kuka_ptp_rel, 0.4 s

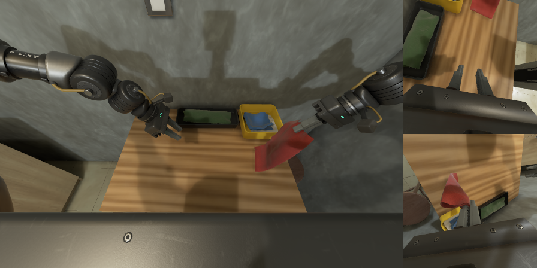R joints 90 74 -72 124 -77 29 -30, 400 -328 233, 1 53 -84, 2 84 53, 3. L joints 110 37 -119 127 -32 5 88, 426 90 174, -1 -58 -82, -100 2 0, 30. Torso joints 717. Base. Head 0 55. Camera 122 0 602, 57 0 -82, 0 -100 0

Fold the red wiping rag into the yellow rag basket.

R: PTP_REL {A1 23.51, A2 -9.21, A3 -17.06, A4 -0.56, A5 -5.20, A6 2.19, A7 6.92}
R: GRIP(0.0)
L: PTP_REL {A1 -0.01, A2 -0.05, A3 0.01, A4 0.02, A5 0.00, A6 -0.06, A7 0.04}
